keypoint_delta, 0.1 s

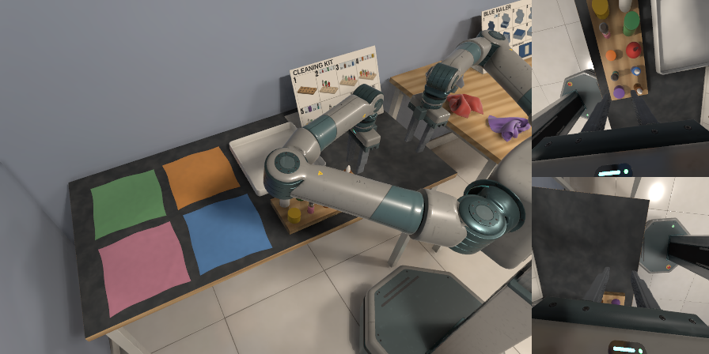R 491 832 882, -3 100 -2, 38 -1 -93, 50. L 268 832 791, 3 100 1, -38 0 92, 48. Base. Camera 1810, -3 75 66, 100 4 0

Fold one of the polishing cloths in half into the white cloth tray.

R498500499501500501501500501 L498500499501501501501501501 B508523501
